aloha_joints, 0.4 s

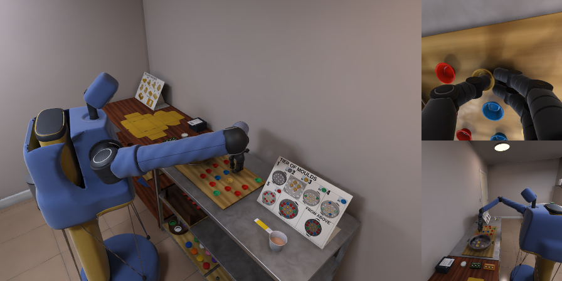R joints 110 29 -123 95 -53 22 -115, 830 -98 35, -2 24 -97, 5 -97 -24, 3, tips 0 -13 177, 15 12 178, -15 12 178. Torso joints 584. Base. Camera 60 -1252 1093, 39 76 -52, 90 -44 2
[1.916, 0.504, -2.141, 1.651, -0.928, 0.376, -2.006, 0.02, 0.000, -0.013, 0.177, 0.015, 0.012, 0.178, -0.015, 0.012, 0.178, 0.584, 0.000, 0.000, 0.000]

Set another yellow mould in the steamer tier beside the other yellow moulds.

[1.935, 0.508, -2.132, 1.657, -0.943, 0.393, -2.003, 0.00, 0.000, -0.008, 0.177, 0.015, 0.009, 0.178, -0.015, 0.008, 0.178, 0.584, 0.000, 0.000, 0.000]
